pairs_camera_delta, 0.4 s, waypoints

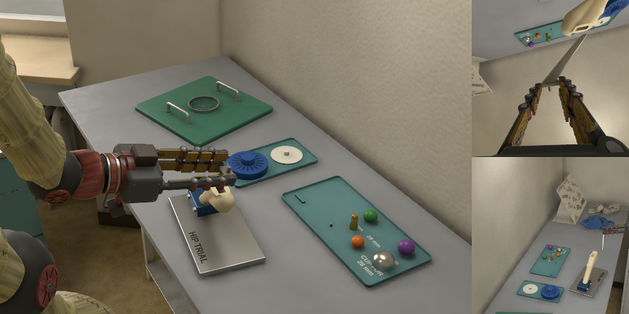R -29 23 1013, 86 -1 50, -39 -65 65, 36. Base. Camera 1759, 0 -83 -56

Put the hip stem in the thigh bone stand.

position x=-25 y=+21 z=-10 rotation rx=-5.4 ry=+5.0 rz=+2.9 grip=-9 | base forward=+0 left=+0 turn_left=+0.0
